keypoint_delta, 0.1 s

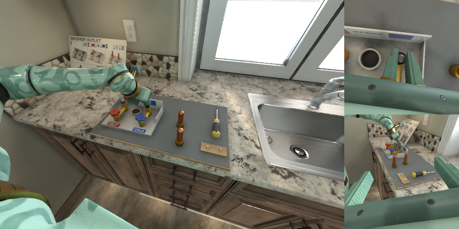R 376 206 63, -77 7 64, 59 -31 75, 110. L -118 366 467, 22 83 51, 92 -1 -39, 14. Base. Camera 471, 0 69 72, 100 0 0

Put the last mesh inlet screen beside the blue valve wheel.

R500500500 L500505500496500503504500499 B500500500
